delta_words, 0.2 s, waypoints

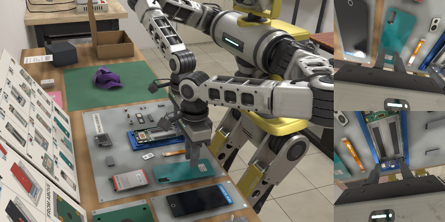R 45 560 885, 0 100 0, -30 0 95, 50. L 67 547 702, 0 100 0, -30 0 95, 23. Base. Camera 596, 0 50 87, 100 0 0

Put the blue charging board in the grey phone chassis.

R right 1 down 1 close 2 L right 0 tipaway 0 B500500500
